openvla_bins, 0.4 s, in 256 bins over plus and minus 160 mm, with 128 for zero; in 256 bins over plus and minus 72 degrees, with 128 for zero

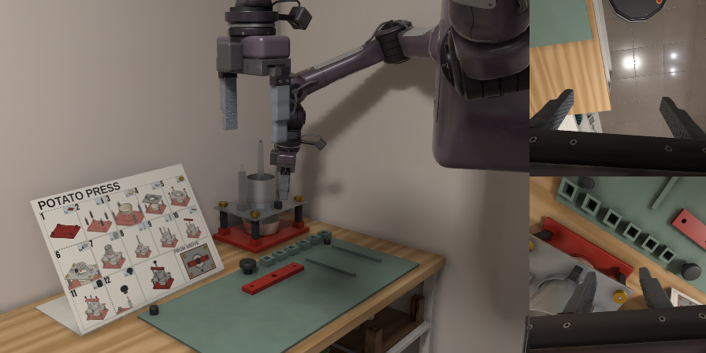R 55 41 1521, -6 94 32, -10 32 -94, 54. L -16 -68 761, 1 97 26, 57 21 -79, 110. Base. Camera 615, -1 -97 -26

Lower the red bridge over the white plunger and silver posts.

129 183 79 127 98 115 124 128 128 128 128 128 128 255 128 128 128
